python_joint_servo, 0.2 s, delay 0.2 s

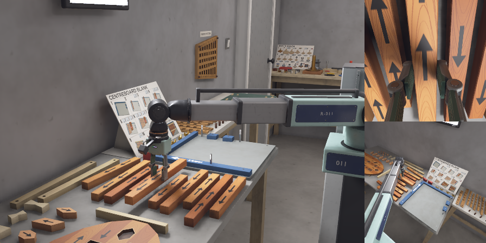R joints 58 92 148 138 0 -91 -56, 443 -634 916, 0 0 -100, -3 -100 0, 29. Torso joints 634. Base. Camera 1554 -31 1440, -88 -41 -26, -42 91 0
arm.servo_j([1.015, 1.598, 0.148, 0.138, -0.003, -1.596, -0.982])
arm.gripper.move(0.029)
torso.move(0.634)
base.move(0.000, 0.000, 0.000)

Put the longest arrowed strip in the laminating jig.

arm.servo_j([1.090, 1.707, 0.124, 0.115, -0.003, -1.705, -0.665])
arm.gripper.move(0.019)
